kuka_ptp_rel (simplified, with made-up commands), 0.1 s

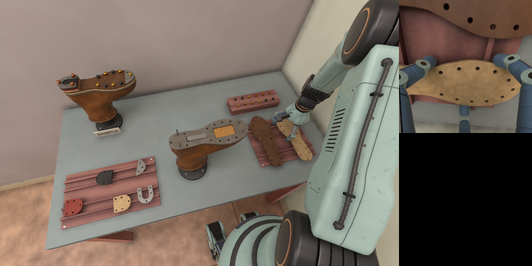R joints 35 45 102 11 27 -23, 380 -294 18, 0 1 -100, 93 -38 0, 99, tips 0 -57 148, 50 24 147, -54 29 146. Torso joints 270. Base. Head -14 60. Camera 38 194 747, 49 -12 -86, -24 -97 0

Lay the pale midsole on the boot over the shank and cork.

GRIP(84.8)
